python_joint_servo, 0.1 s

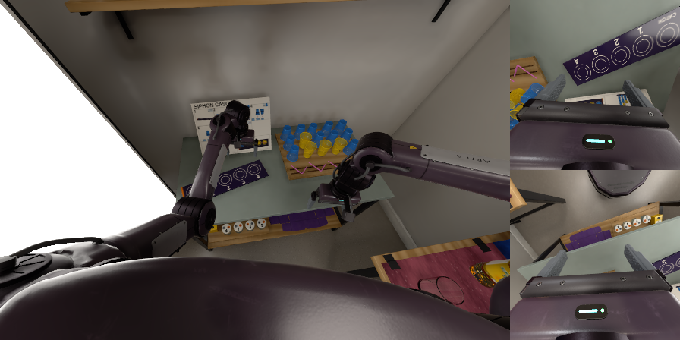R joints 90 57 -108 120 -74 -9 151, 382 -225 993, 0 0 -100, 0 100 0, 110. L joints 35 -9 -2 67 -27 -105 33, 604 110 988, 0 0 -100, 0 100 0, 110. Torso joints 863. Base. Camera 127 7 1563, 56 5 -83, 9 -100 0
right.servo_j([1.576, 0.999, -1.893, 2.087, -1.288, -0.155, 2.637])
right.gripper.move(0.110)
left.servo_j([0.619, -0.161, -0.030, 1.174, -0.467, -1.828, 0.572])
left.gripper.move(0.110)
torso.move(0.863)
base.move(0.000, 0.000, 0.000)

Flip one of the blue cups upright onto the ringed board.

right.servo_j([1.575, 0.998, -1.894, 2.082, -1.287, -0.153, 2.633])
left.servo_j([0.624, -0.160, -0.031, 1.166, -0.466, -1.825, 0.573])
base.move(0.004, -0.017, 0.047)
